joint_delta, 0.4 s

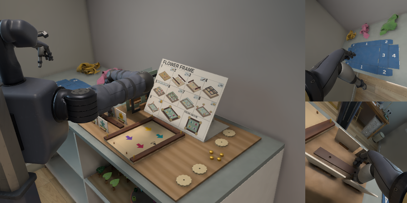R joints 85 31 -98 78 121 -83 -101, 500 -124 30, 5 -4 -100, -80 60 -7, 31, tips 15 23 125, 23 69 125, 6 69 126, -10 40 66, -22 39 59. L joints 90 43 -59 97 64 -97 45, 595 216 300, 0 0 -100, -100 0 0, 96, tips 15 12 123, 21 -106 124, 4 -106 125, -13 -107 122, -28 -104 102. Torso joints 623. Base. Camera -721 -634 748, 88 18 -44, 18 -98 -5

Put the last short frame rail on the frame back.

R485495511477526483484497t500503499i500500500m500500500r500500500l500500500 L501500500499500500499500 B500500500
